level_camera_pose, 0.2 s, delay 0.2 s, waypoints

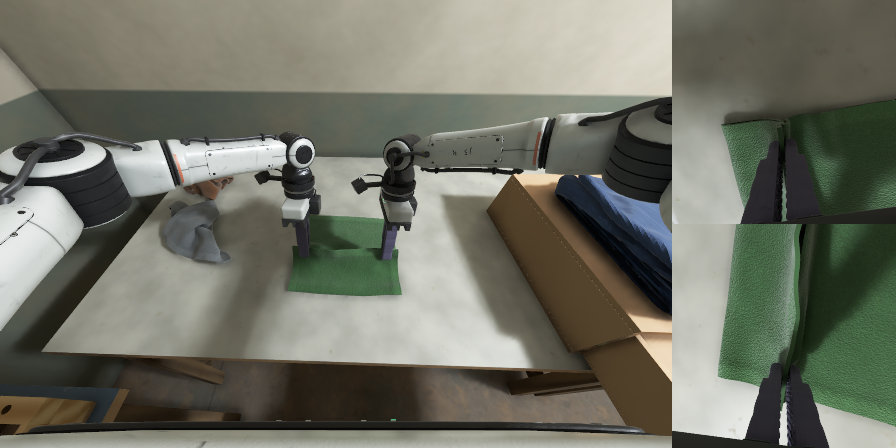R 129 483 327, 0 97 -23, 2 23 97, 7. L -81 483 333, -1 97 -24, 12 24 96, 5. Base. Head 0 49. Camera 1332, 0 75 66, 100 0 0
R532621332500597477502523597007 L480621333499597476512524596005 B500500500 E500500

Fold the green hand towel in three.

R532617328500599484503516599007 L480617330499599484512516598000 E500499
